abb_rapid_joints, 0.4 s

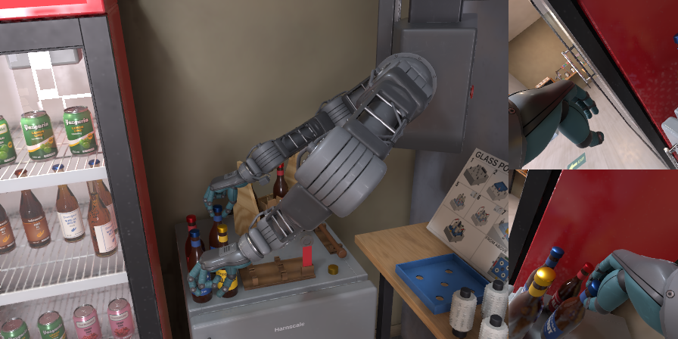R joints 50 9 -83 86 3 -59 67, 537 142 224, 26 11 -96, 88 38 28, 18, tips 14 28 125, 24 60 126, 6 61 125, -10 42 57. L joints 44 87 -97 125 -14 -63 119, 396 440 201, 27 16 -95, -84 -44 -31, 33, tips 15 -23 124, 24 -71 125, 6 -71 126, -10 -40 66. Torso joints 601. Base. Camera -74 1145 843, 40 -83 -39, -91 -41 -6
T_ROB_R: MoveAbsJ [50.1,8.7,-83.1,86.0,2.9,-58.9,67.4], vmax, fine, tool0;
T_ROB_R: g_MoveTo 17.7;
T_ROB_R: Set_thumb [14.5,28.2,124.7];
T_ROB_R: Set_index [24.0,60.4,125.8];
T_ROB_R: Set_middle [6.4,61.4,125.0];
T_ROB_R: Set_ring [-10.0,41.7,57.4];
T_ROB_L: MoveAbsJ [44.3,87.1,-96.7,125.5,-14.5,-63.0,118.7], vmax, fine, tool0;
T_ROB_L: g_MoveTo 33.2;
T_ROB_L: Set_thumb [14.7,-22.7,124.3];
T_ROB_L: Set_index [23.6,-70.7,125.1];
T_ROB_L: Set_middle [6.3,-71.2,125.6];
T_ROB_L: Set_ring [-10.0,-40.4,66.1];
Set_torso [601.1];
Set_base [0.0,0.0,0.0];

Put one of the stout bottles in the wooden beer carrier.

T_ROB_R: MoveAbsJ [53.2,9.4,-81.2,90.8,6.9,-63.5,65.0], vmax, fine, tool0;
T_ROB_R: g_MoveTo 2.4;
T_ROB_R: Set_thumb [17.4,49.6,117.7];
T_ROB_R: Set_index [22.0,49.1,121.9];
T_ROB_R: Set_middle [6.2,54.0,121.6];
T_ROB_R: Set_ring [-10.0,42.8,55.8];
T_ROB_L: MoveAbsJ [44.2,86.8,-96.8,125.2,-14.6,-63.0,118.9], vmax, fine, tool0;
T_ROB_L: g_MoveTo 33.3;
T_ROB_L: Set_thumb [14.4,-22.1,124.3];
T_ROB_L: Set_index [23.7,-70.7,125.1];
T_ROB_L: Set_middle [6.2,-71.5,125.6];
T_ROB_L: Set_ring [-9.9,-40.4,66.2];
Set_torso [602.7];
